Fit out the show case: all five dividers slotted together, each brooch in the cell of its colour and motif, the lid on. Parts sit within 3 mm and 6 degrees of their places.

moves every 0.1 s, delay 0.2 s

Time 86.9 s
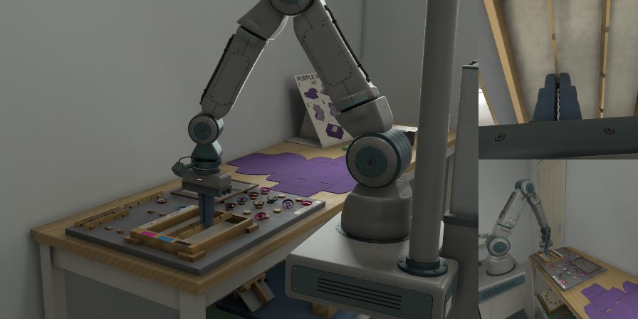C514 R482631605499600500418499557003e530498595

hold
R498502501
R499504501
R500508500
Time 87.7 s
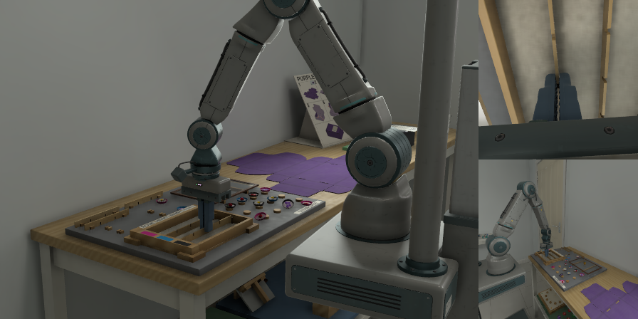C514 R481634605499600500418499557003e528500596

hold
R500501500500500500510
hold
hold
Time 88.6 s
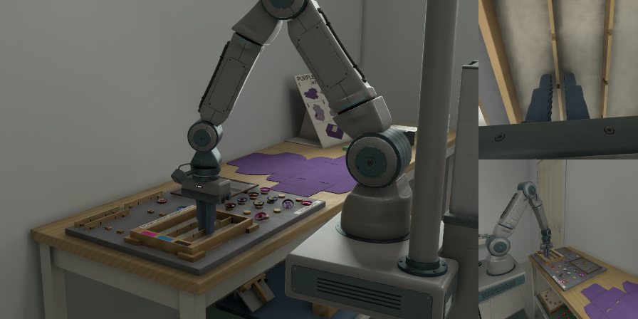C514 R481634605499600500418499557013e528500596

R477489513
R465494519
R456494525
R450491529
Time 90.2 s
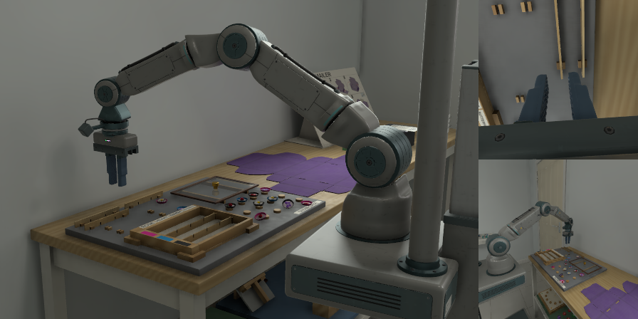C514 R424616638500600500418500558022e503528611

hold
hold
R496510493
R492520487
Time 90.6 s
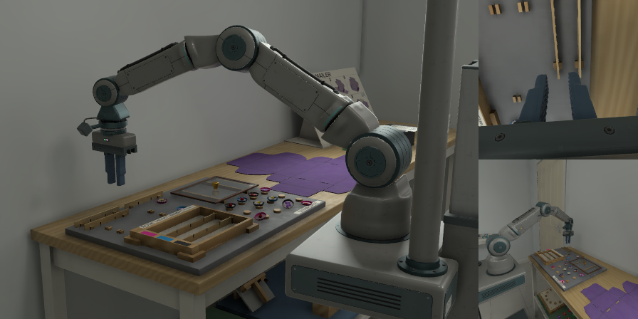C514 R424616639500600500418500557022e503529611

R489529483
R489532484
R492532487500501501500
R494529491
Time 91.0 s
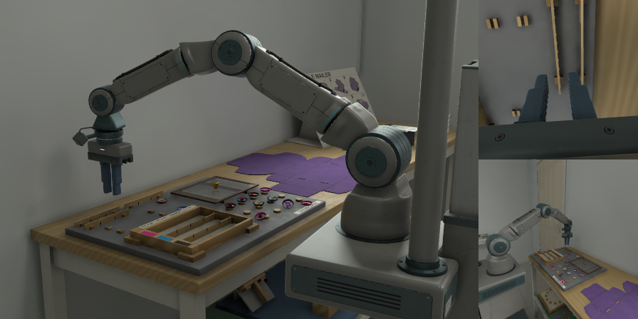C514 R421622634500600500418500557022e500532610

R497522496
R499515499500500500496
R500508500
R501503500500500500496
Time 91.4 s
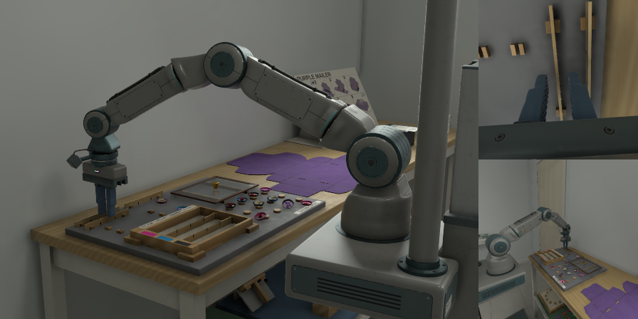C514 R418634630500600500418500558022e496538609

R500500500500500500496
R500499500500500500496
R500499500500500500496
R500500500500500500497
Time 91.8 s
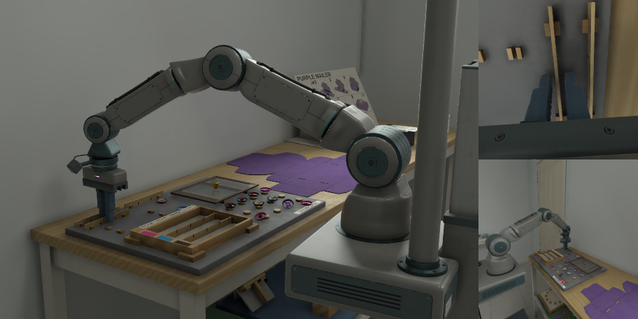C514 R418636630500600500418500558014e496539609

R500500500500500500497
hold
R500500500500500500497
R500498501
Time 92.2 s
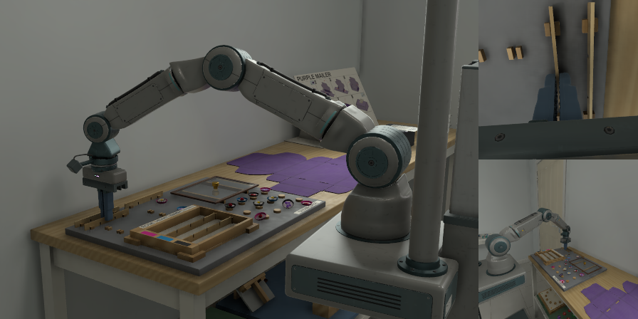C514 R418636630500600500418500558003e496539609

R500490500
R501481500500500500506
R505477497500504500500
R511480494500509500500
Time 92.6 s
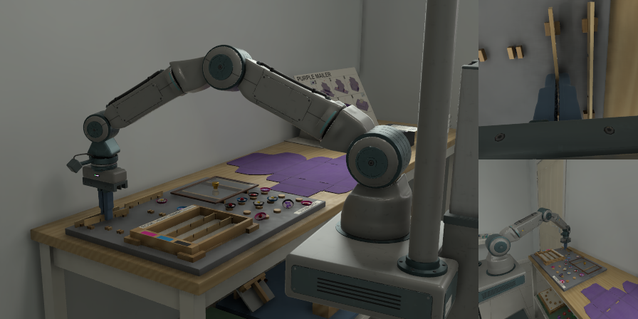C514 R418635630500600500418500558002e496539609

R518481489500516500500
R525483485500521500500
R531489481500526500500
R534496479500529500500e516469478
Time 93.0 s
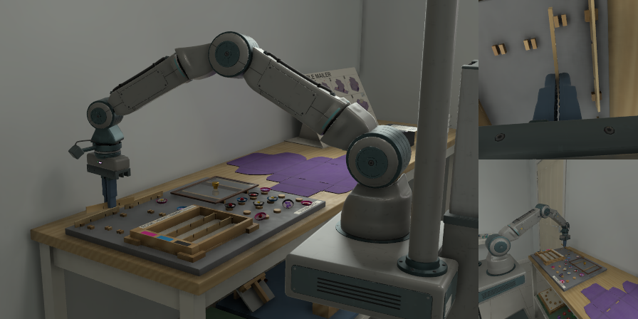C514 R422627628500600500426500567002e500530607

R534500479500531499500
R534500478500531499500
R535500479500531499500
R535500479500531500500
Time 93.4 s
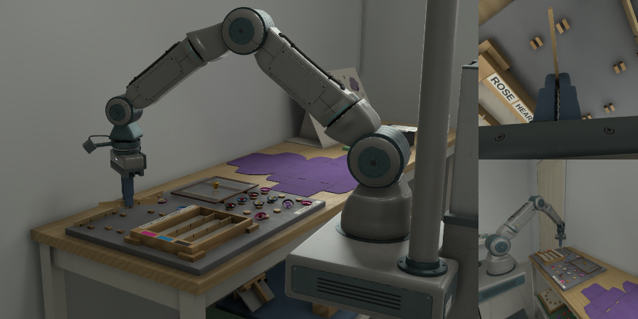C514 R435624620499600500457499591002e507517598

R535500478500531500500
R535500478500530500500
R535499478499530500500
R534500479499530500500
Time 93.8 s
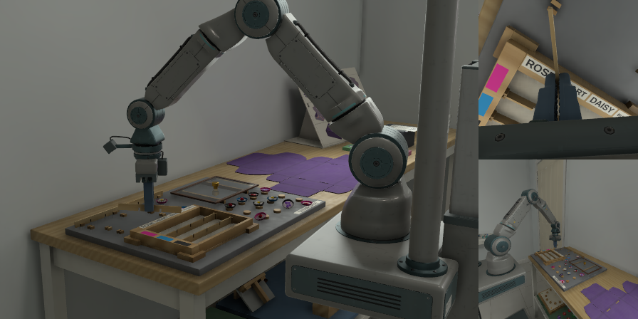C514 R449624611500600500500500600002e514508590

R531500481500528499500
R526500483500524499500
R519500487500518500500
R513500492500512500500
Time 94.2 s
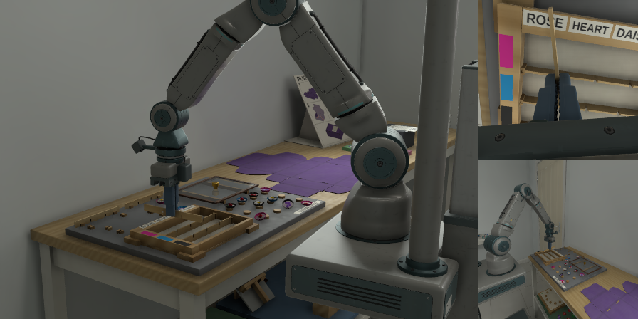C514 R463624603500600500541500591002e522501583

R507500497
hold
hold
hold
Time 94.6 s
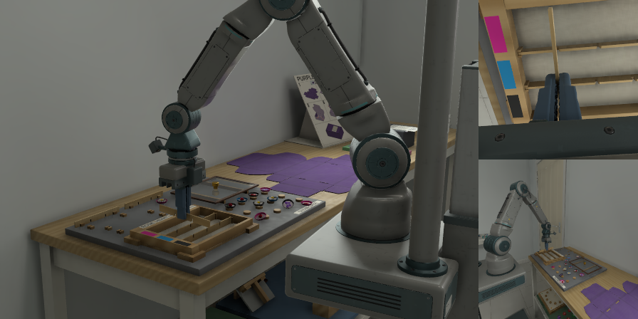C514 R469624599500600500557500582002e525498579

R501506499498500498500
R502512499497500496500
R502514499
R501510500499500498500
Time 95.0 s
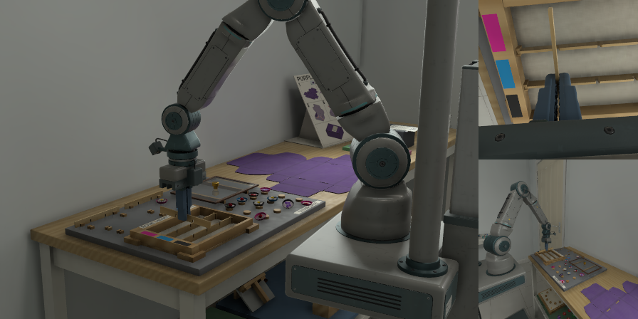C514 R470625598502600499557500582002e524499580

R499506501
R497503503500500500500
R497502502501500503500
R499503501503500505500
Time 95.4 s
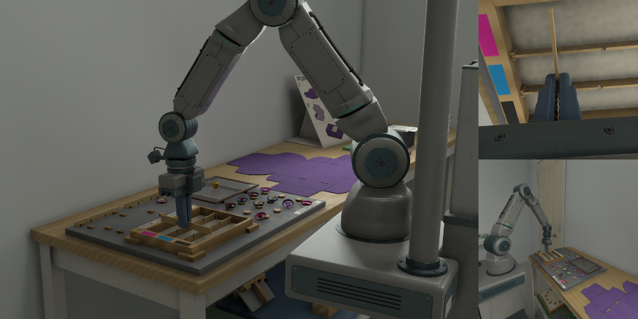C514 R470629599504600497557500582002e520502581

R501507500
R501510499
R500512500
R500511500
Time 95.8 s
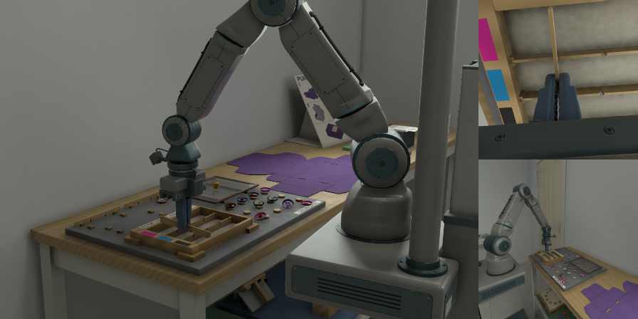C514 R469631599500600500557500582002e520502581

R501507500
hold
hold
hold
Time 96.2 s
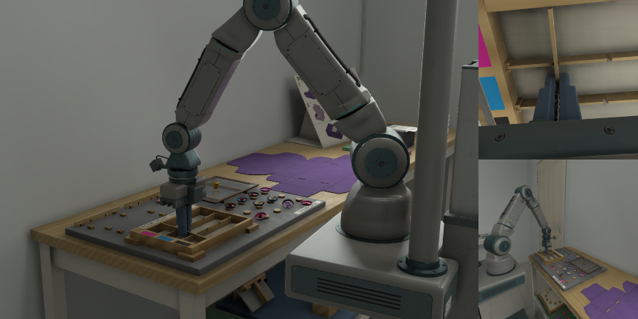C514 R469635599500600500557500582002e518504581

R500500500500500500510
hold
R500500500
hold
R500498500
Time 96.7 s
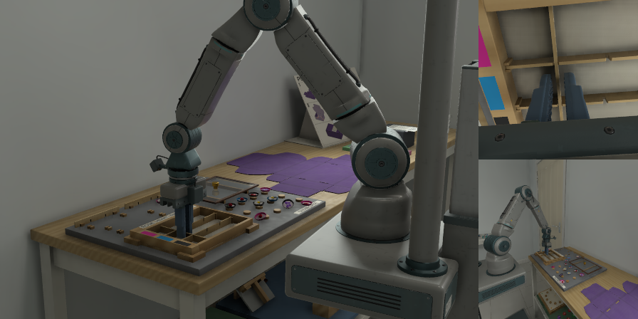C514 R469635599500600500557500582012e518504581

R500487500
R499477500500499500510
R495477504500496500500
R490486509500491500500
R481494517500484500500
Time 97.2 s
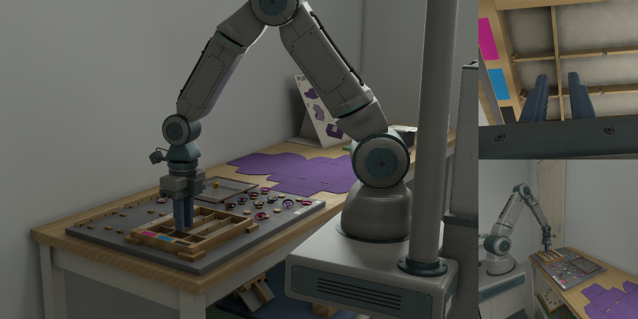C514 R469629599500600500556500583022e521501581

R475497522500478500500
R469496526500474500500
R466494529500471500500
R464492530500470500500
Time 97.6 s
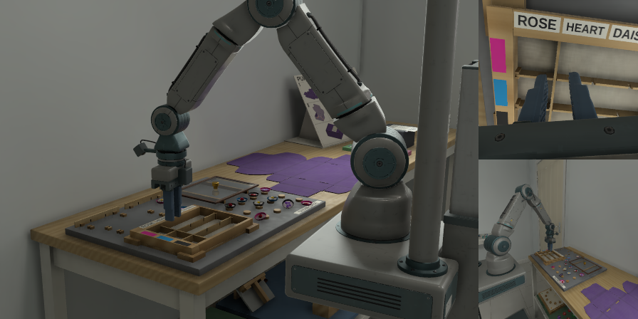C514 R461626606500600500535500594022e520502584

R464491531500469501500
R464491530500469501500
R465491530500469500500
R464492530500469500500
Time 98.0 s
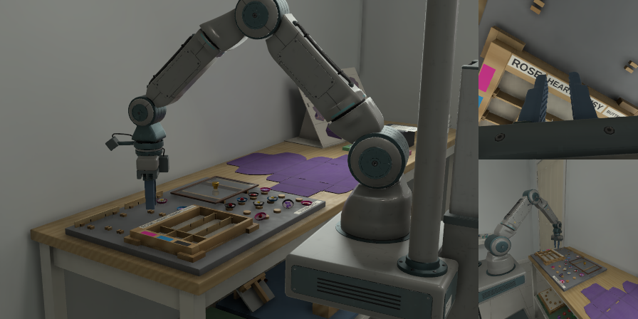C514 R446623618500600500492500600022e514509594

R464492530500469500500
R464491530500469501500
R465491530500470501500
R468492527500473501500
